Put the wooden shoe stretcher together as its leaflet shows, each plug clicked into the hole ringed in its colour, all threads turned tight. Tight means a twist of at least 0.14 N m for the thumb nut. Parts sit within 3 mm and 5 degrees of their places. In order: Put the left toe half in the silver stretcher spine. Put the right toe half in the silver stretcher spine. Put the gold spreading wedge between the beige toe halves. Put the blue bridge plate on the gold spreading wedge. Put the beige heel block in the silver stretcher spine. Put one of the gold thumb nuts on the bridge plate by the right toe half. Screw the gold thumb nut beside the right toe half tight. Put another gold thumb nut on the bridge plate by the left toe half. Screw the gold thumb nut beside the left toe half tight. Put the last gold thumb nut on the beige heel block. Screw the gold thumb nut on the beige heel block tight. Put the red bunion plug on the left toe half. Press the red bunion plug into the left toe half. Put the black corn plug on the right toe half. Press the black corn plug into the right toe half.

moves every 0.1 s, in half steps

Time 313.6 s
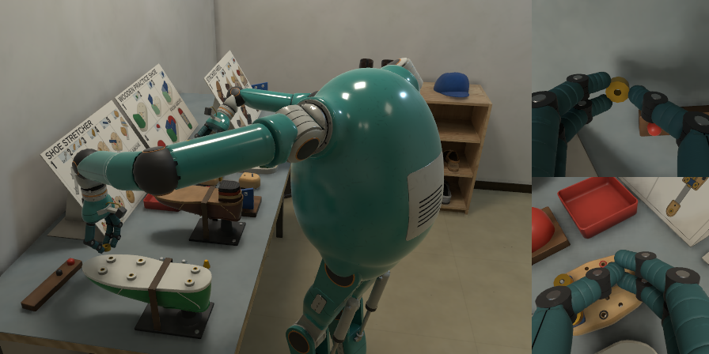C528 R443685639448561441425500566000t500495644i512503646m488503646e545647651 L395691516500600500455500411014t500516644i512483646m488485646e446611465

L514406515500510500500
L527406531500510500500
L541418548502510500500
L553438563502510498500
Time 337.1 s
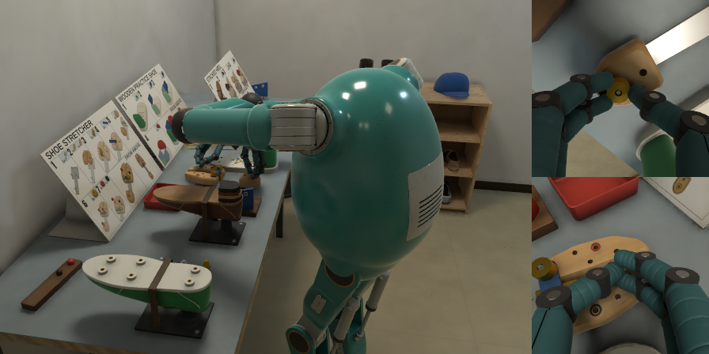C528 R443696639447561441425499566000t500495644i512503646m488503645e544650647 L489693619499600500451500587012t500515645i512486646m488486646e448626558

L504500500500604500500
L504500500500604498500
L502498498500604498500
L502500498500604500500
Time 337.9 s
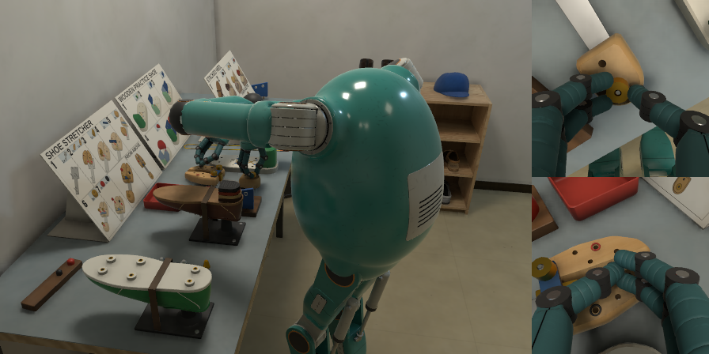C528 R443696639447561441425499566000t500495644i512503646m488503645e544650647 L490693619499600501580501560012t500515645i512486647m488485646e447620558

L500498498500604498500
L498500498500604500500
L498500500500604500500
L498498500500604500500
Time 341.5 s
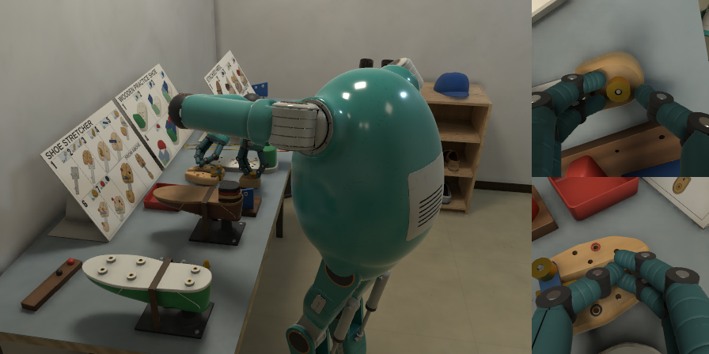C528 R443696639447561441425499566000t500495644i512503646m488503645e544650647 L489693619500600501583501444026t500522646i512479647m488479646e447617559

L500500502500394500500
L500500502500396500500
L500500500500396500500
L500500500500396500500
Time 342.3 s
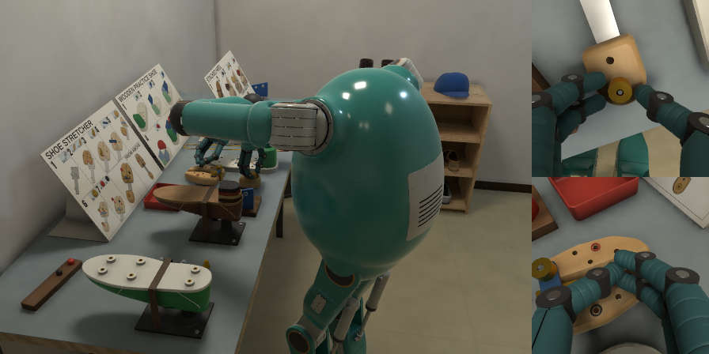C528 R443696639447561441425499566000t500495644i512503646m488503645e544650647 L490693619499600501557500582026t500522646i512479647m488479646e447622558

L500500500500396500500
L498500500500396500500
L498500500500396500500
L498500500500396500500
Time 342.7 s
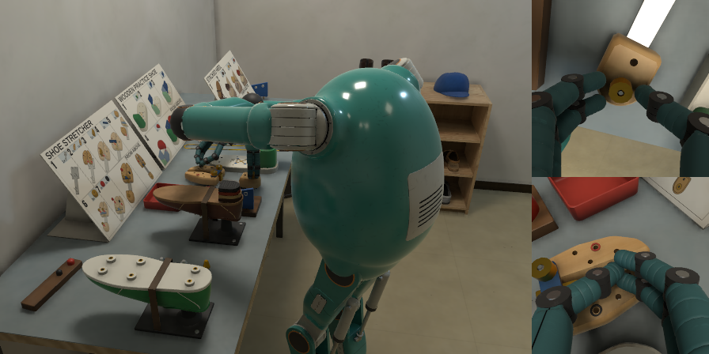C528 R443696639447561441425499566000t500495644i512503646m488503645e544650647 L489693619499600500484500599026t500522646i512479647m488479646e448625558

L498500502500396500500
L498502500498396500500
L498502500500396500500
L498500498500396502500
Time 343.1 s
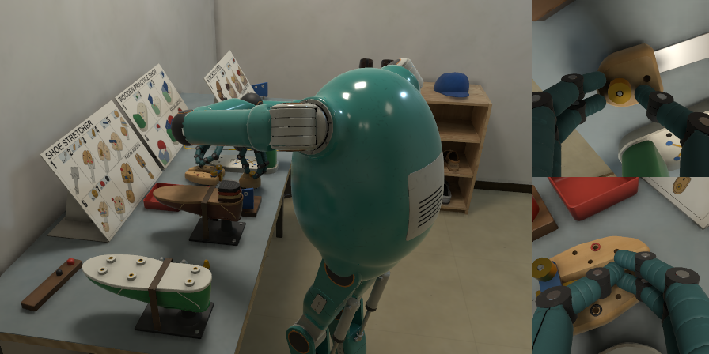C528 R443696639447561441425499566000t500495644i512503646m488503645e544650647 L489693619500600500420500559026t500522646i512479647m488479646e448628557

L498500498500396500500
L500500500500396500500
L500502498498396500500
L500500498500396500500
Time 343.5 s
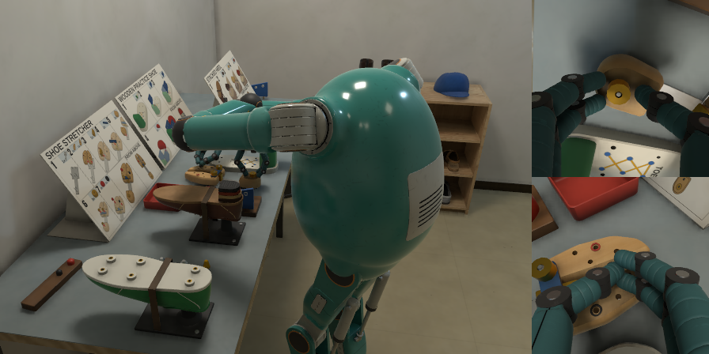C528 R443696639447561441425499566000t500495644i512503646m488503645e544650647 L489693619500600500401500486026t500522646i512479647m488479646e449632556

L500500498500402500500
L500502498500438500500
L500502500500478500500
hold
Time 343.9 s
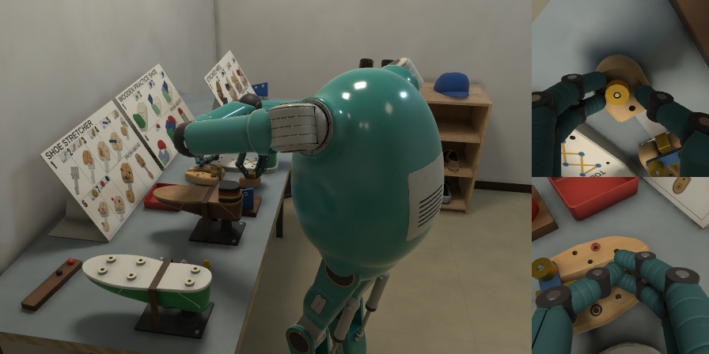C528 R443696639447561441425499566000t500495644i512503646m488503645e544650647 L489693619501600500418501443026t500522646i512479647m488479646e449635555

hold
L500498502t500495500i500505500m500504500
L500496504
Lt500495500i500505500
L500500502500506500500t500495500i500505500m500504500
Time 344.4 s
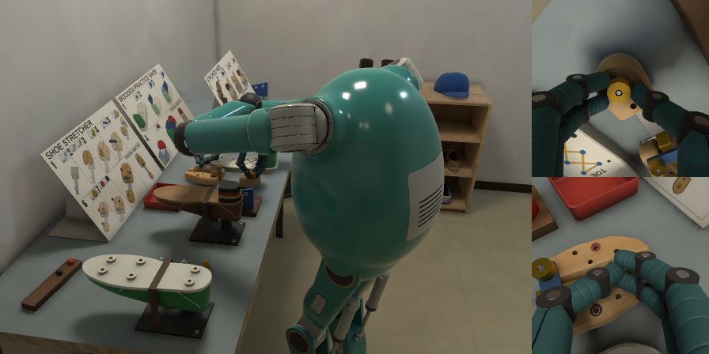C528 R443696639447561441425499566000t500495644i512503646m488503645e544650647 L489693619501600500418501443018t500518646i512483647m488483646e449635555

L500500502500542500500t500499500i500505500m500504501
L500500502500582500500
L500500502500600500500t500496499i500502499m500500499
L500500502500604500500t500491497i500504498m500502498
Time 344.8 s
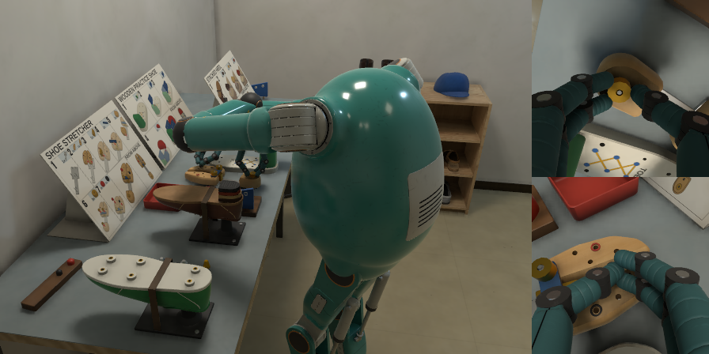C528 R443696639447561441425499566000t500495644i512503646m488503645e544650647 L489693619500600500401500489015t500518646i512486647m488486647e449632556

L500500502500604500500t500488495i500506497m500504497
L502500502500604500500t500488495i500507497m500505498
L502500502500604498500m500506498
L504500502500604498500
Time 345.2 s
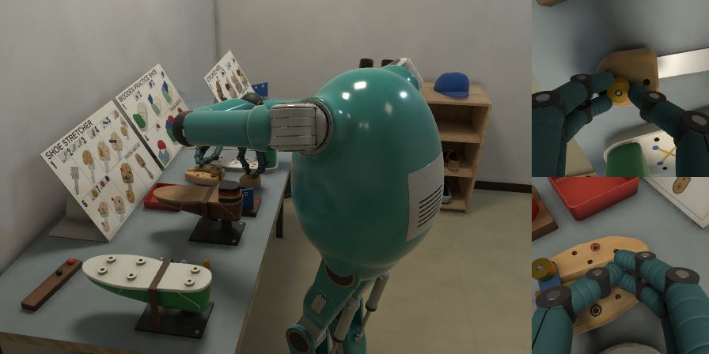C528 R443696639447561441425499566000t500495644i512503646m488503645e544650647 L489693620499600500421500561013t500516645i512486646m488485646e448628557

L504500502500604498500
Rm500501501 L504500500500604500500i500508497
L504498500500604500500
L504500500500604498500
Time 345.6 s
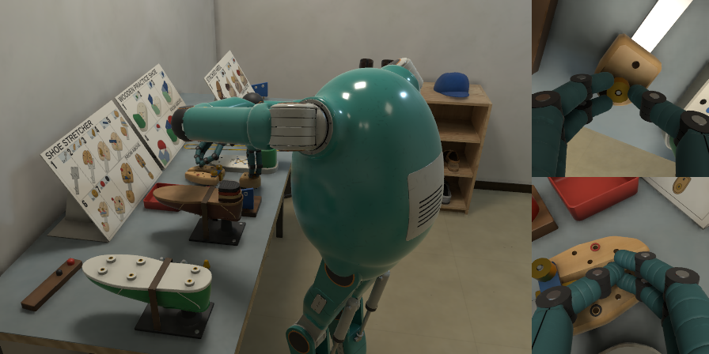C528 R443696639447561441425499566000t500495644i512503646m488503645e544650647 L489693620498600500486500599013t500515645i512486646m488486646e448625558

L504500500500606498500
L502498498500606500500
L502500498500604500500
L502500498500604498500
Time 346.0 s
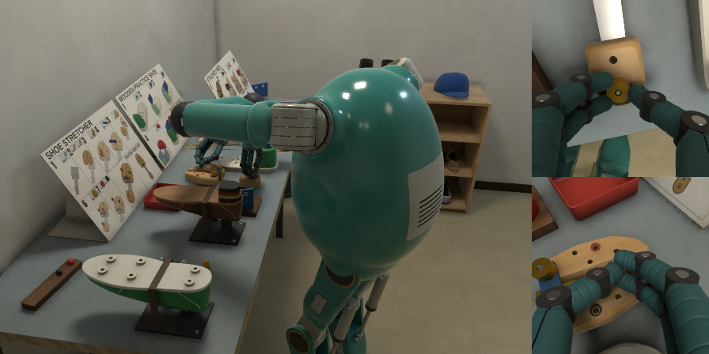C528 R443696639447561441425499566000t500495644i512503646m488503645e544650647 L490693620498600501559500580012t500515645i512486646m488486646e448622559

L502498498500604498500
L502500498500604500500
L500500498500604500500
L500500498500604500500
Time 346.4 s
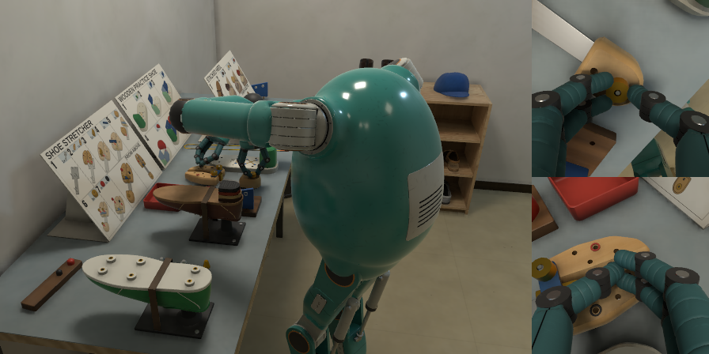C528 R443696639447561441425499566000t500495644i512503646m488503645e544650647 L490693619499600501599501516012t500515645i512486647m488485646e447620559

L498500498500604500500
L498498500500604500500
Rt500500499 L498500500500604498500
L498500500500604500500
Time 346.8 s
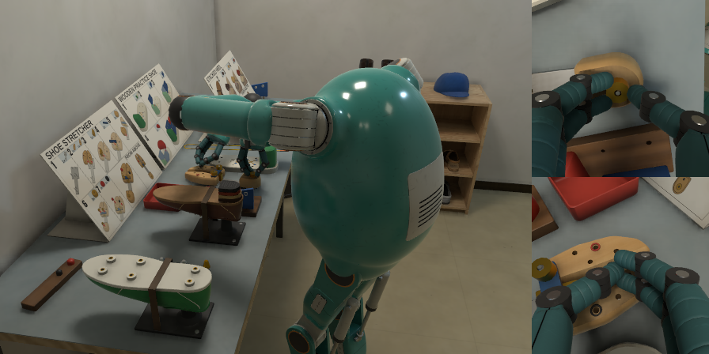C528 R443696639447561441425499566000t500495644i512503646m488503645e544650647 L490693619500600501582501443012t500515645i512486647m488485646e447618559

L498500500500604500500
Rt500501500 L498500502500604500500
L496498502500604500500
L496500502500604500500
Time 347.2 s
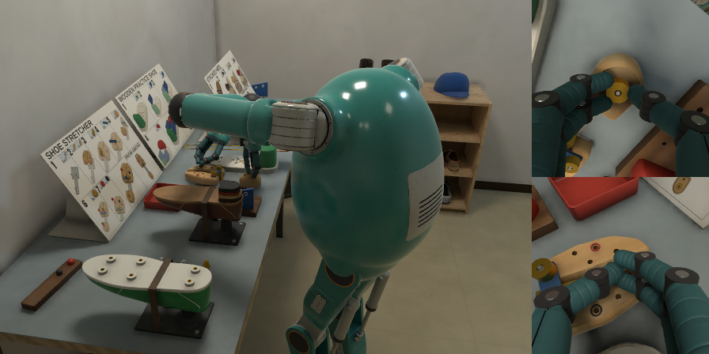C528 R443696639447561441425499566000t500494644i512503646m488503645e544650647 L489693619500600501519501402012t500515645i512486646m488485646e447616559

L498500502500606500500
L498500502500598500500
L498500502500562500500
hold
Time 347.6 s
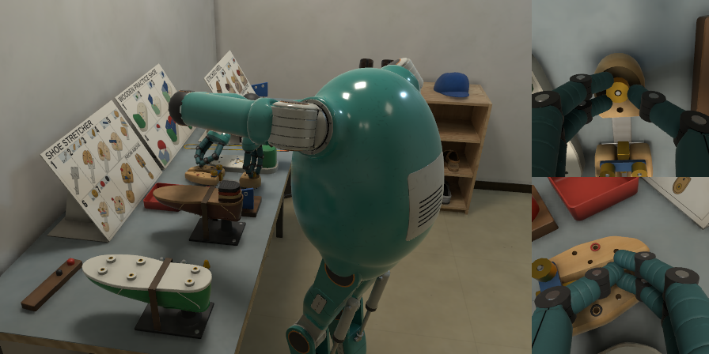C528 R443696639447561441425499566000t500494644i512503646m488503645e544650647 L489693619500600500456501410012t500515645i512486646m488485646e447615560

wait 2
Lt500495499i500504499m500503499
Lt500501500i500501500m500501500
Lt500501500i500498500m500498500
Lt500502499i500497500m500497500
Lt500503500i500496500m500496500
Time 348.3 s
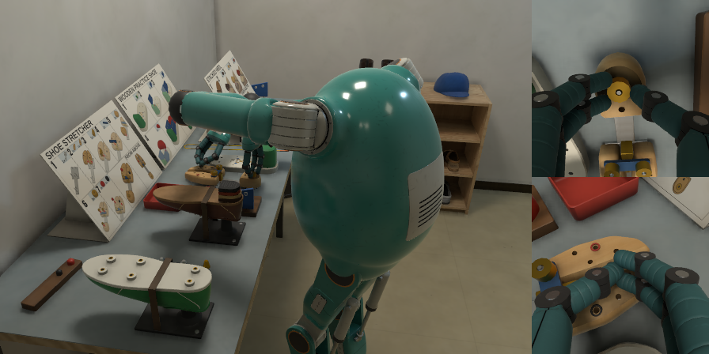C528 R443696639447561441425499566000t500494644i512503646m488503645e544650647 L489693619500600501455501411017t500518646i512484647m488484646e447615560

Lt500504500i500495500m500495500
L500500500t500504500m500497500
hold
Rm500500501
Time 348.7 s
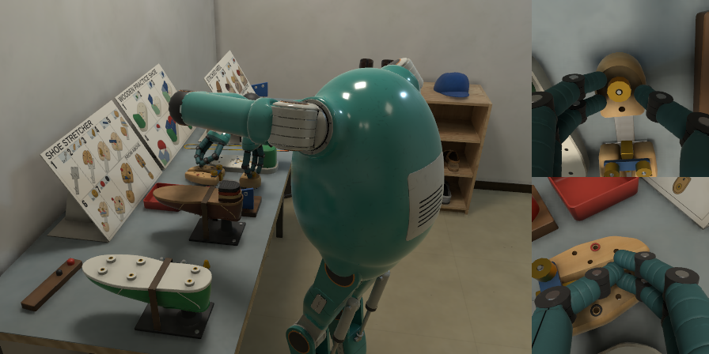C528 R443696639447561441425499566000t500494644i512503646m488503645e544650647 L489693619500600501455501411025t500522646i512479647m488480646e447615560

Rm500500501
Rm500500501 L500500500500478500500e500494502
Rm500501500 L500500500500436500500m500499501
Rm500501500 L500500500500406500500
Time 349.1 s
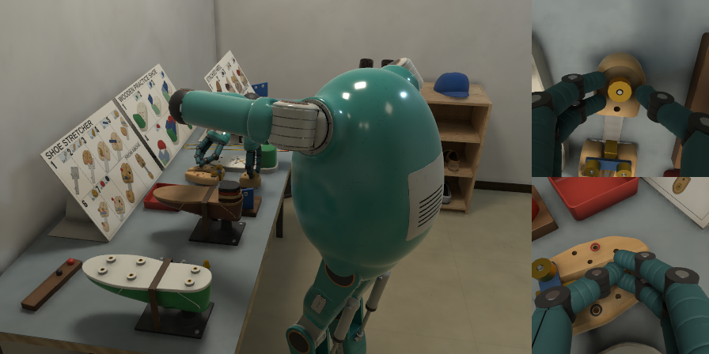C528 R443696639447561441425499566000t500494644i512503646m488503646e544650647 L489693619500600501475501403026t500522645i512479647m488480646e447614560

L500502498500398500500
L500502498500396500500
L502500500500396500500
L502500500500396500500
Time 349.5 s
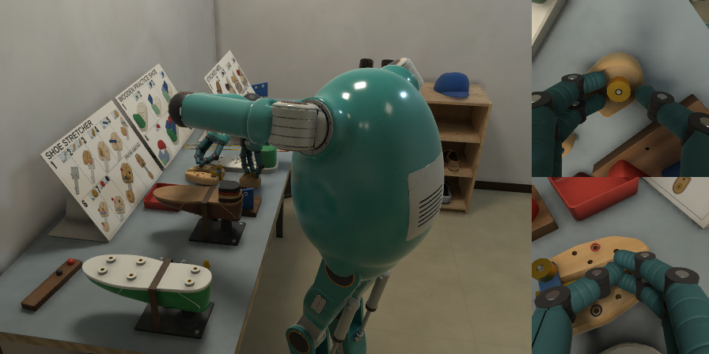C528 R443696639447561441425499566000t500494644i512503646m488503645e544650647 L490693619500600501557501418026t500522645i512479647m488479647e447616559

L502502500500396500500
L500502500500396500500
L500500502500396500500
L500500502500396500500
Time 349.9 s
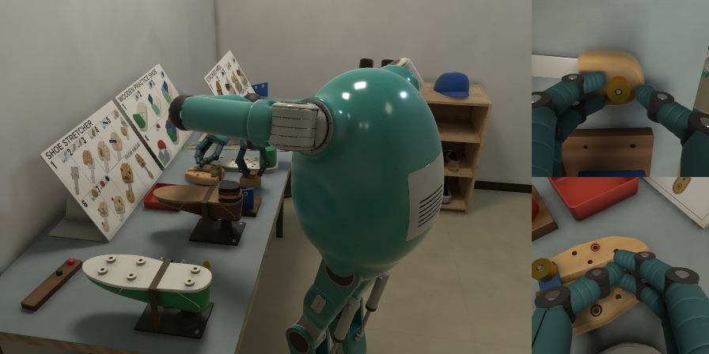C528 R443696639447561441425499566000t500494644i512503646m488503645e544650647 L490693619500600501598501481026t500522645i512479647m488479647e447618559

L500500502500396500500
L500500502500396500500
L500500502500396500500
L500502500500396500500
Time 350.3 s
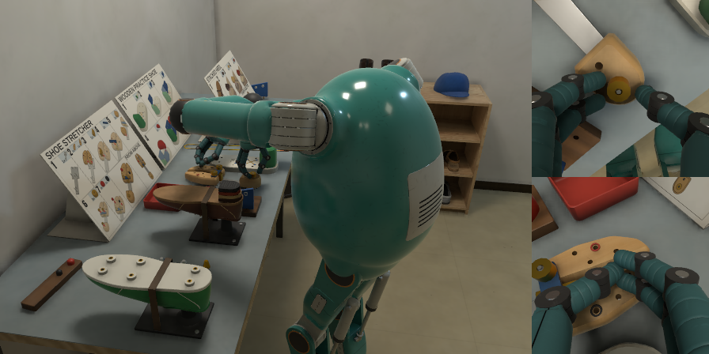C528 R443696639447561441425499566000t500494644i512503646m488503645e544650647 L490693619499600501584500555026t500522645i512479647m488479647e447620559

L500502500500396500500
L500500502500396500500
Rt500502500 L498500502500396500500
L498500500500396500500
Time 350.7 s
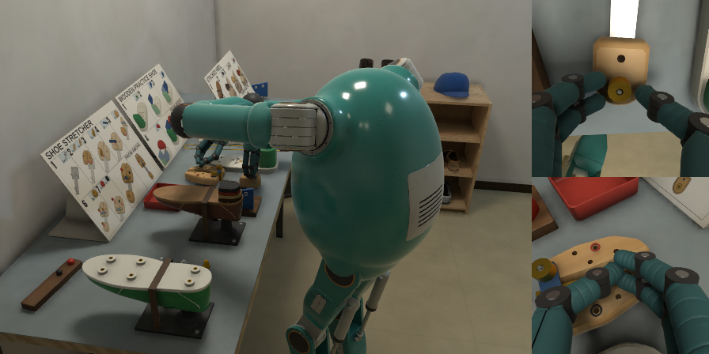C528 R443696639447561441425499566000t500495644i512503646m488503645e544650647 L490693620499600501531500595026t500522645i512479647m488479647e448623558

L498500500500394500500
L498502500500396502500
L498502502500396502500
L500500500500396500500
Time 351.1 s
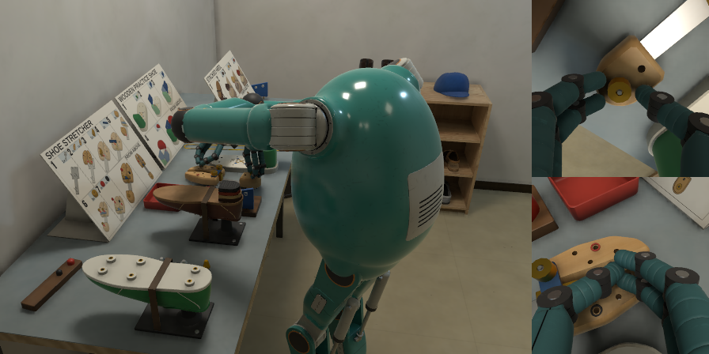C528 R443696639447561441425499566000t500495645i512503646m488503645e544650647 L489693620499600500447499585026t500522645i512479647m488479647e448626558

L498500498500396500500
L498500500500396500500
L498502500498396500500
L498502498500396500500
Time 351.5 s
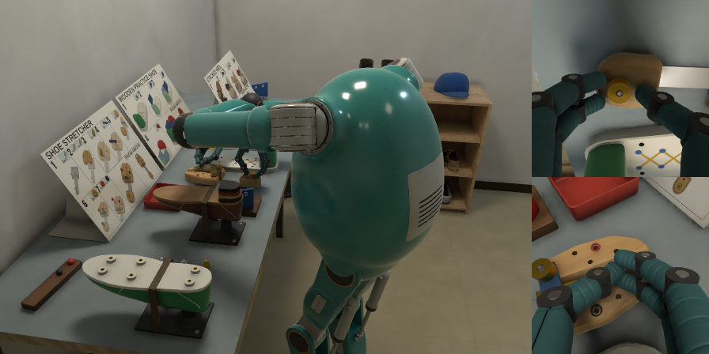C528 R443696639447561441425499566000t500495645i512503646m488503645e544650647 L489693620499600500403499524026t500522645i512479647m488479647e449630557

Rt500501499 L498500498500396500500
L500500498500396500500
L500500500500396500500e504512498
L500502498500418500500
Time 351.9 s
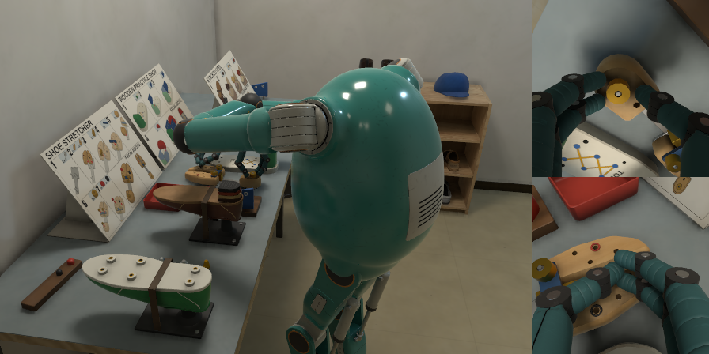C528 R443696639447561441425499566000t500495644i512503646m488503645e544650647 L489693619500600500413500451026t500522645i512479647m488479647e449633556

L500500500500460500500
L500502500
hold
hold
L500500502t500495500i500505500m500506500
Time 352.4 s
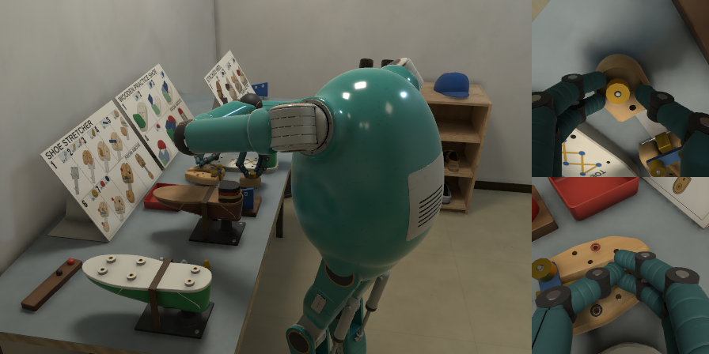C528 R443696639447561441425499566000t500495644i512503646m488503645e543650647 L489693619500600500418500443026t500522645i512479647m488479647e449634555

L500498502
L500498502t500495500i500505500m500506500
L500500502500508500500t500495500i500506500m500506500
L500500502500544500500t500499499i500501499m500502499
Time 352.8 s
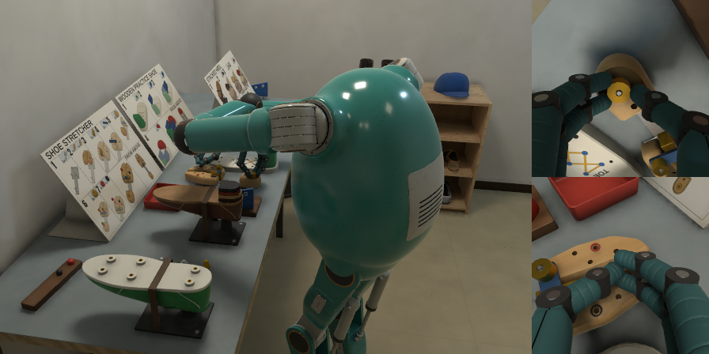C528 R443696639447561441425499566000t500495644i512503646m488503645e543650647 L489693620500600500415500448015t500517646i512485647m488485647e449634556

Rt500501500 L500500502500584500500t500496498i500503498m500504498
L500500502500604500500t500493497i500504498m500504498
L500500502500608500500
L502500502500610500500t500492497i500505498m500504498
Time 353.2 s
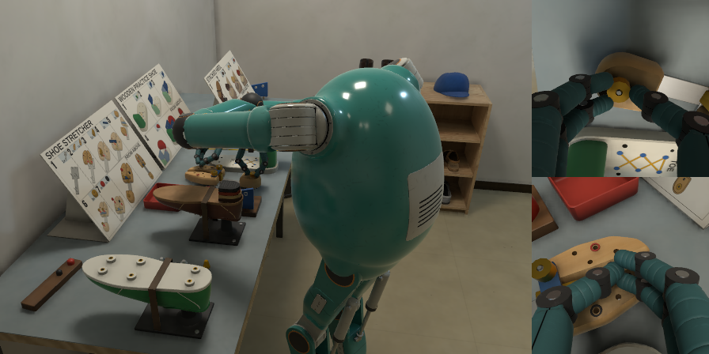C528 R443696639447561441425499566000t500495644i512503646m488503645e543650647 L489693620499600500402499521013t500517645i512486646m488486646e449630557

L502500502500610498500t500491497m500505498
L502500502500610498500i500506498
L502500502500608500500
L502500502500610500500
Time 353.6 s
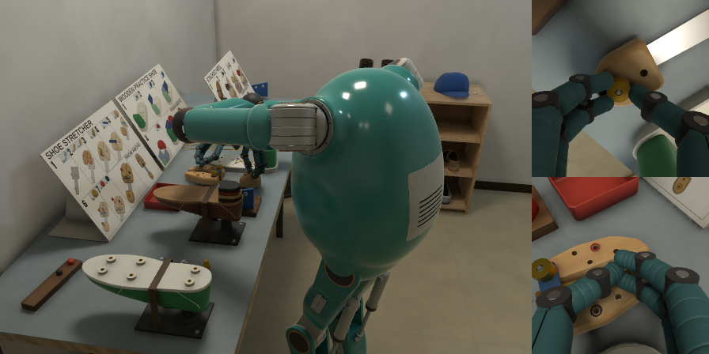C528 R443696639447561441425499566000t500495644i512503646m488503645e543650647 L489693620499600500448499585013t500516645i512486646m488487646e448626558

L502498500500610498500
L502500500500608498500
L502500500500610500500
L502500500500610500500
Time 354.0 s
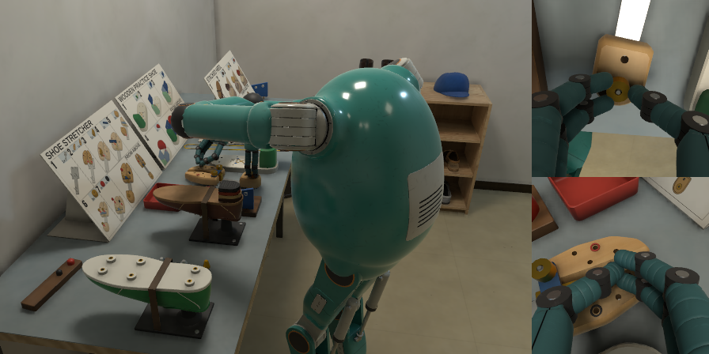C528 R443696639447561441425499566000t500495644i512503646m488503645e544650647 L490693620499600500516500599012t500516645i512485646m488487646e448623559

L502500500500610500500
L502500500500608500500
L500500498500608500500
L500500498500610498500
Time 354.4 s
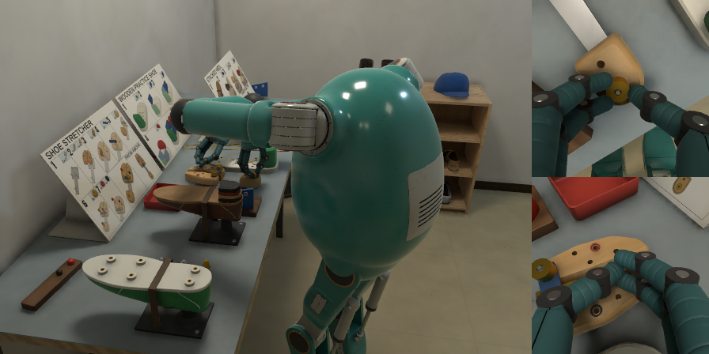C528 R443696639447561441425499566000t500495644i512503646m488503645e544650647 L490693620499600501588500548012t500515645i512485646m488487646e448621559

L500500500500610498500
L500500500500608500500
L498500500500602500500
L498498500500566500500
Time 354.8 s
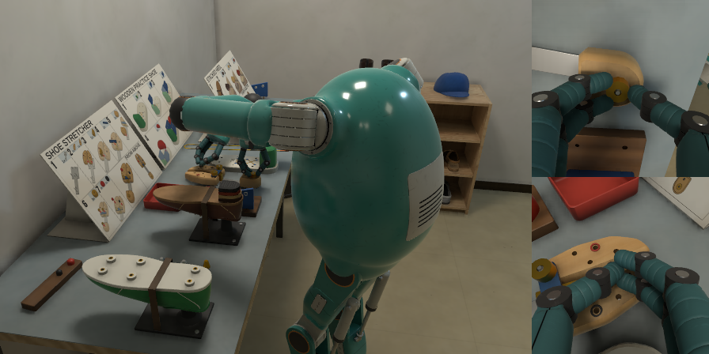C528 R443696639447561441425499566000t500495644i512503646m488503645e543650647 L490694619500600501597500475012t500515645i512485646m488486646e448618559

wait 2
L500500502500500500500
hold
Lt500494498i500506498m500504499
Lt500498499i500502499m500501499
Lt500501500i500499500m500499500
Lt500502500i500498500m500498500
Lt500503500i500497500m500497500
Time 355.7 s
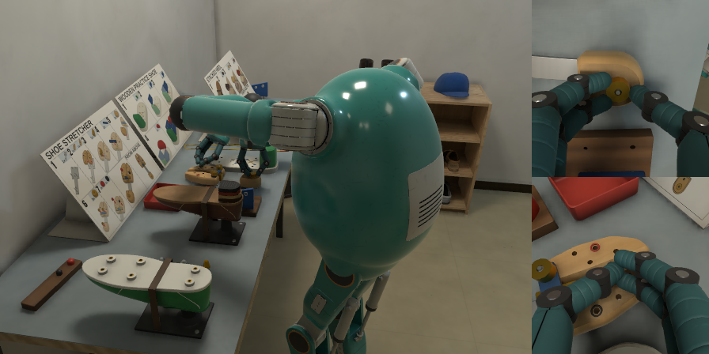C528 R443696639447561441425499566000t500495644i512503646m488503645e544650647 L490693620500600501596501471016t500517645i512484646m488485646e448618559

Lt500504500i500496500m500496500
Lt500505500i500495500m500493500
Lt500504500
hold
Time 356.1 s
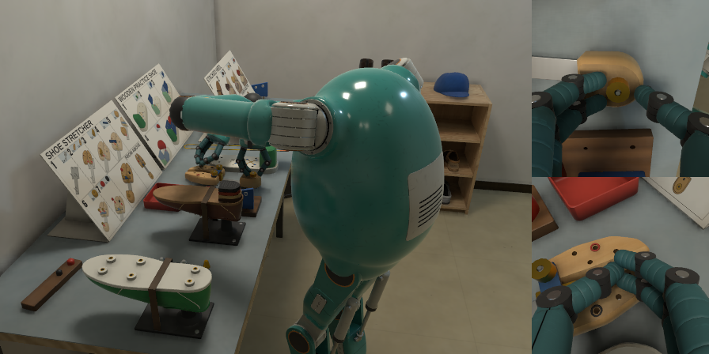C528 R443696639447561441425499566000t500495644i512503646m488503645e543650647 L490693620500600501596501471025t500521645i512480646m488480646e448618559

hold
Lt500501500i500499500
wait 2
Lt500496500i500504500m500505500
L498500500
Lt500496500i500504500
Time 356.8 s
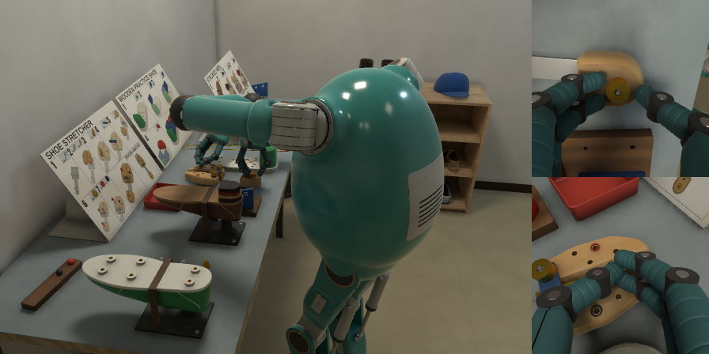C528 R443696639447561441425499566000t500495644i512503646m488503645e543650647 L490693620500600501596501471023t500521645i512480646m488480646e448618559

Lt500496500i500505500m500505500
Lt500496500m500505500
Lt500496500i500504500
Lt500501500i500505500m500505500
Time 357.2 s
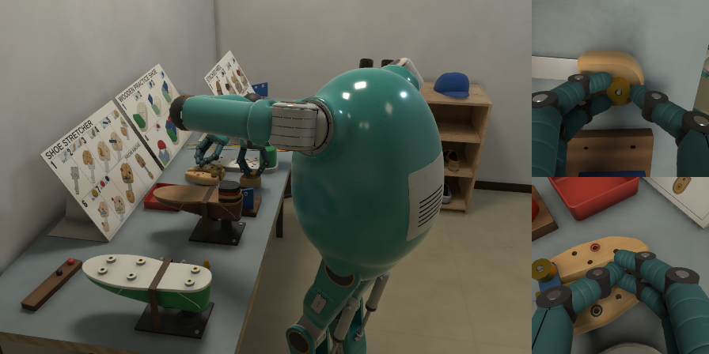C528 R443696639447561441425499566000t500495644i512503646m488503645e543650647 L490693620500600501596501471015t500518646i512485647m488486647e448618559

Lt500501500i500502500m500499500
Lt500489496i500507497m500508497
Lt500477489i500515493m500516493
Lt500476488i500516492m500517492
Lt500480491i500515494m500515494
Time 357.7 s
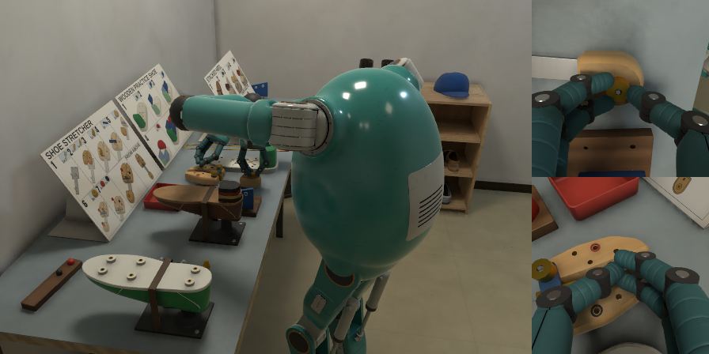C528 R443696639447561441425499566000t500495644i512503646m488503645e543650647 L490693619500600501596501471009t500513643i512486646m488488646e448618559

hold
Lt500487494
Li500514494m500513494
Lt500486493m500514494
Lt500485492i500515493m500515493
Lt500484492
L500506500500524500500t500483491i500516492m500516492
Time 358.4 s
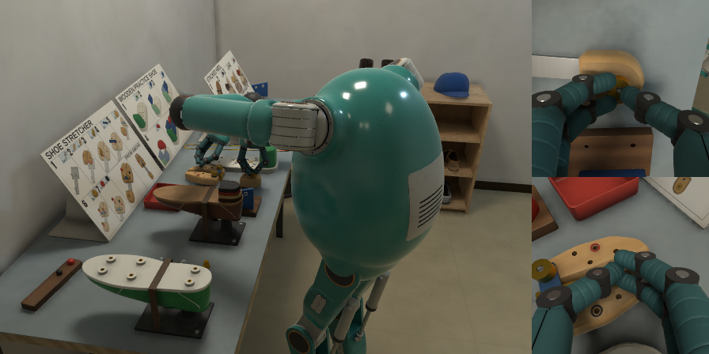C528 R443696639447561441425499566000t500495644i512503646m488503645e543650647 L490693620500600501595500469003t500509642i512488645m488489645e448618559

L500506498500568500500
Rt500502499 L498506498500576500500t500482490i500517492m500517492
L500506500500542500500
L500506500500512500500t500481489i500519491m500518491
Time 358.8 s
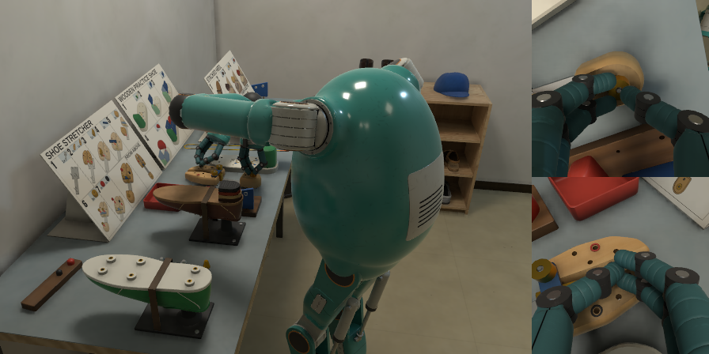C528 R443696639447561441425499566000t500495644i512503646m488503645e543650647 L490693619500600501577501436003t500509642i512488645m488489645e447617559

Rt500502500
Lt500479488i500520490m500519490
Lt500482490i500517492m500517492
Rt500501499 Lt500494497i500506497m500506497
Lt500509502i500494500m500493500
Lt500515503i500489501m500488501
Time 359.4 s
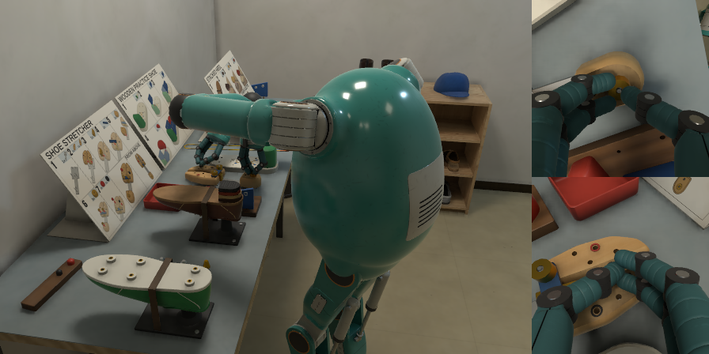C528 R443696639447561441425499566000t500495644i512503646m488503645e543650647 L490693619500600501577501436004t500509642i512488645m488489645e447617559

Lt500517504i500488502m500486502
Lt500518504i500492501m500491501
Lt500510502i500497500m500497500
Ri500498499 Lt500501500
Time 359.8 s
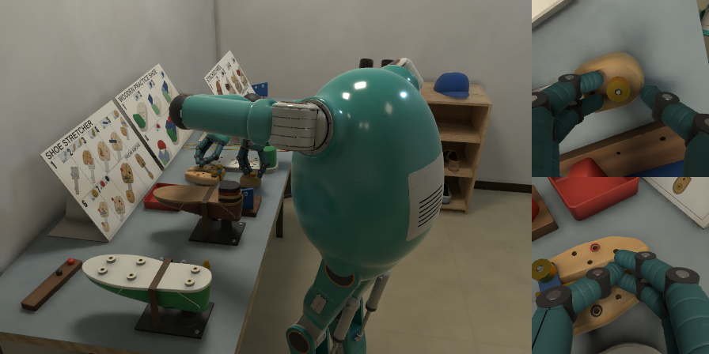C528 R443696639447561441425499566000t500495644i512503646m488503645e544650647 L490693619500600501576501436033t500527646i512477646m488477646e447617559

Lt500497500i500501500m500501500
hold
L500500500500480500500
L500500500498442500500
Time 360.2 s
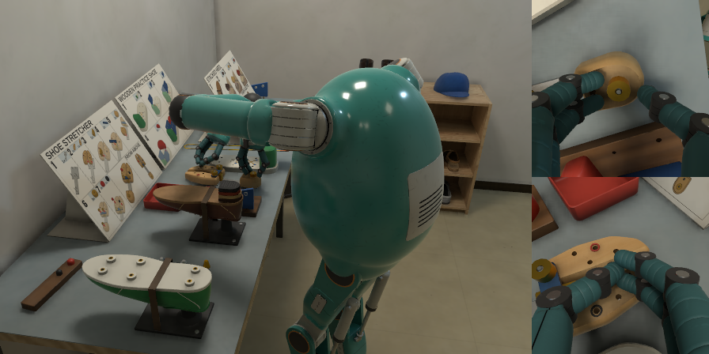C528 R443696639447561441425499566000t500495644i512503646m488503645e544650647 L490693619500600501583501445029t500524646i512478646m488477646e447617559

L500502500498416500500
L500502502500406500500
L500502502500406500500
L500502502500406500500
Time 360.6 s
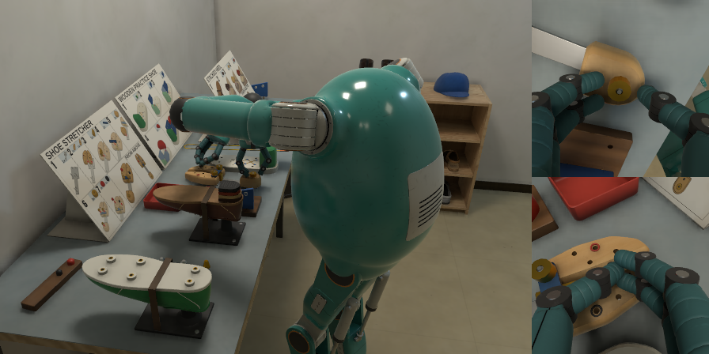C528 R443696639447561441425499566000t500495644i512503646m488503645e544650647 L490693620500600501600500510029t500524646i512478646m488478646e448619559

L500502502500404500500
L500502500500406498500e500504500
L500502500500406498500
L500500500500406500500
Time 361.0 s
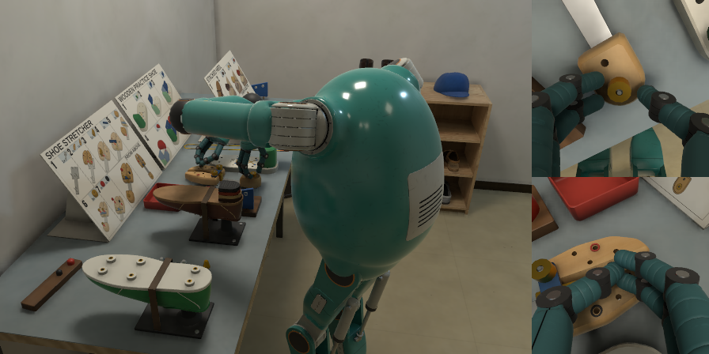C528 R443696639447561441425499566000t500495644i512503646m488503645e544650647 L490693620500600501569499572029t500524646i512478646m488478646e448620559

L500500500498406500500
L500500502500406500500
L498502502500426500500
L500502500500464500500
